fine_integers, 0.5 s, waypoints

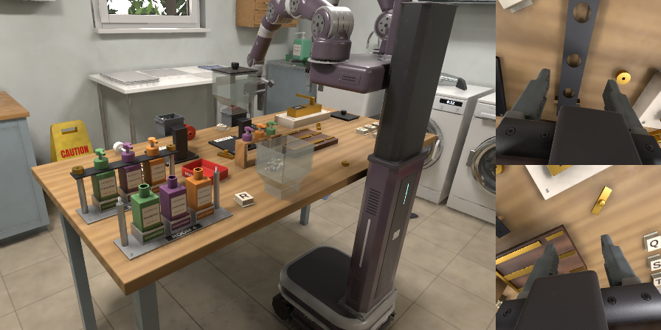R 365 -158 199, 0 0 -100, -24 -97 0, 60. L 538 59 98, 0 0 -100, 5 -100 0, 74. Base. Camera -640 1167 521, 67 -62 -40, -67 -75 3
36505,-15797,19940,-31164,3718,-46,5953,53808,5915,9839,31362,811,-58,7353,0,0,0

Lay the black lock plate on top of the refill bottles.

36493,-15785,19940,-31169,3719,-34,5953,54133,5886,5233,31324,834,116,7353,9,-10,0
